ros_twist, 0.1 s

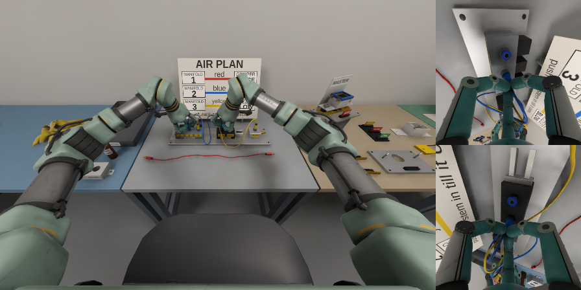R 653 -19 78, 29 24 -93, -89 41 -18, 5, tips 0 -12 131, 5 3 128, -11 7 131. L 653 143 78, 34 -22 -91, 84 50 19, 5, tips 0 13 131, 5 -3 128, -11 -7 131. Base. Head 0 46. Camera 103 0 516, 69 0 -72, 0 -100 0

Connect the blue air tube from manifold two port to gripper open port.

right_twist: {linear: {x: 0.002, y: 0.000, z: 0.028}, angular: {x: 0.00, y: 0.00, z: 0.00}}
right_gripper: {position: 0.000}
right_thumb: {thumb_x: 0.000, thumb_y: -0.015, thumb_z: 0.000}
right_index: {index_x: 0.000, index_y: 0.000, index_z: 0.000}
right_middle: {middle_x: -0.016, middle_y: 0.013, middle_z: 0.012}
left_twist: {linear: {x: 0.002, y: 0.000, z: 0.029}, angular: {x: 0.00, y: 0.00, z: 0.00}}
left_gripper: {position: 0.000}
left_thumb: {thumb_x: 0.000, thumb_y: 0.011, thumb_z: 0.012}
left_index: {index_x: 0.000, index_y: 0.000, index_z: 0.000}
left_middle: {middle_x: -0.014, middle_y: -0.012, middle_z: 0.008}
cmd_vel: {linear: {x: 0.000, y: 0.000}, angular: {z: 0.00}}
head: {pan: 0.00, tilt: 0.00}
